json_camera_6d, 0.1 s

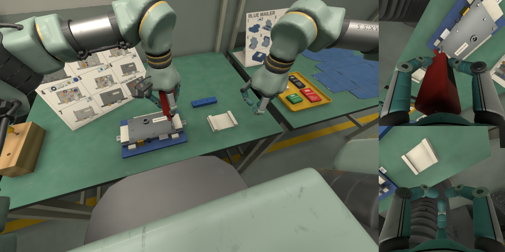R 219 -64 491, 0 57 82, 73 56 -38, 15, tips 0 -15 132, 14 8 132, -13 8 133. L -71 -68 476, 1 58 81, -100 -5 4, 39, tips 0 22 145, 23 -16 146, -28 -16 146. Base. Camera 536, 0 -57 -82
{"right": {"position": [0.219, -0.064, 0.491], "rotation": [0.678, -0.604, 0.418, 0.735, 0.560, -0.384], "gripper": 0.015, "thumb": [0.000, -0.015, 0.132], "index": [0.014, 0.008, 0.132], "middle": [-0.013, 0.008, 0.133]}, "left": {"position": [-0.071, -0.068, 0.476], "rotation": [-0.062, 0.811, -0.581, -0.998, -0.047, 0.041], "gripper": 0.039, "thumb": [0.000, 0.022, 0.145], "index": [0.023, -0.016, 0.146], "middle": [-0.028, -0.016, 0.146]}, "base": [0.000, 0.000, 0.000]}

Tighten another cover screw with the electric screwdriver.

{"right": {"position": [0.219, -0.064, 0.491], "rotation": [0.678, -0.605, 0.417, 0.735, 0.559, -0.384], "gripper": 0.015, "thumb": [0.000, -0.015, 0.132], "index": [0.014, 0.008, 0.133], "middle": [-0.014, 0.008, 0.133]}, "left": {"position": [-0.071, -0.069, 0.476], "rotation": [-0.063, 0.810, -0.582, -0.998, -0.048, 0.041], "gripper": 0.023, "thumb": [-0.001, 0.007, 0.138], "index": [-0.019, -0.001, 0.118], "middle": [0.016, -0.003, 0.120]}, "base": [0.000, 0.000, 0.000]}
